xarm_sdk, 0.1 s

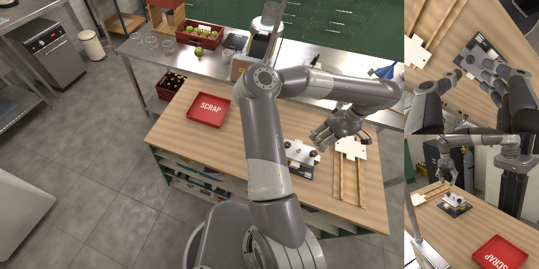R 538 -232 1063, 0 0 -100, -52 85 0, 42, tips 0 -34 176, 30 31 178, 0 31 178, -30 32 178. Base. Camera 8 175 1729, 53 14 -83, 26 -97 0
arm.set_servo_cartesian([537.6, -232.3, 1062.9, -179.8, 0.0, -148.6])
arm.set_gripper_position(233)
arm.move_thumb(0.0, -33.7, 175.8)
arm.move_index(30.3, 31.4, 177.6)
arm.move_middle(0.0, 31.4, 177.6)
arm.move_ring(-30.3, 31.6, 177.6)
base.move(0.0, 0.0, 0.0)

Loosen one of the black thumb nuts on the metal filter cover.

arm.set_servo_cartesian([537.8, -236.4, 1037.8, -179.8, 0.0, -157.1])
arm.set_gripper_position(236)
arm.move_thumb(0.0, -34.2, 175.3)
arm.move_index(30.3, 31.7, 177.7)
arm.move_middle(0.0, 31.7, 177.7)
arm.move_ring(-30.3, 31.8, 177.7)
